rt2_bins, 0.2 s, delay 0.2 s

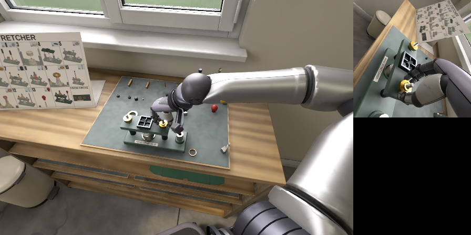R 435 -95 926, 0 0 -100, 77 63 0, 23, tips 13 19 105, 20 55 106, 6 55 106, -8 34 55. Base. Head -20 51. Camera 122 -28 1349, 59 -21 -78, -34 -94 0

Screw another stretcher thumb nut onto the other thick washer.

0 129 128 128 126 128 63 235 128 129 128 128 127 128 128 128 128 128 128 127 128 128 128 128 128
